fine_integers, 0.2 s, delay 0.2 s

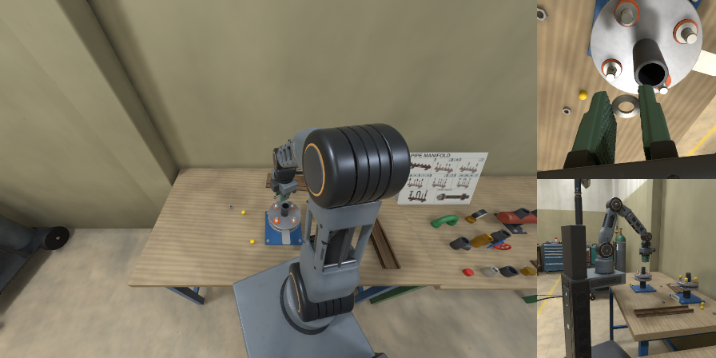R 391 -64 1053, 0 0 -100, -99 -11 0, 23. Base. Head -21 48. Camera 14 138 1610, 63 -24 -74, -36 -93 0
39099,-6364,105274,-23427,20923,-56,2276,0,0,0,-3653,8330

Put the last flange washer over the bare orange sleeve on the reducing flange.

34690,-2491,101047,-25044,18978,102,46,2,1,0,-3653,8329
